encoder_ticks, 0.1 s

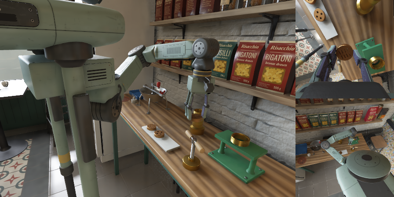R joints -33 111 67 122 60 97 32, 520 -201 180, -1 1 -100, 81 -59 -1, 49. Torso joints 607. Base. Camera -16 -515 451, 63 70 -34, 75 -66 2
1670,3309,2814,3434,2726,3154,2408,49,607,0,0,2048

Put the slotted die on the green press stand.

1765,3328,2866,3346,2753,3143,2407,37,607,0,0,2048
